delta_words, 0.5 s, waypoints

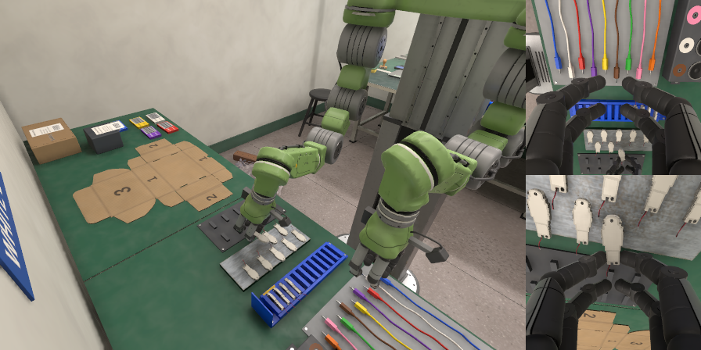R -20 584 548, -20 96 18, -58 3 -82, 11, tips 19 -13 147, 18 14 146, -18 9 145, -18 -10 145. L 225 472 337, 0 100 0, -75 0 -66, 17, tips 18 17 146, 18 -17 147, -18 -17 146, -18 17 146. Base. Camera 636, 1 59 81, 100 -2 0

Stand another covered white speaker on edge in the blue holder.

R right 40 up 25 near 39 tipaway 5 ccw 52 tipright 1 close 11t500510496i500486494m500491496r500508496 L down 1 near 1 tipaway 0 open 1t500501500i500499501m500500500r500500500 B500500500
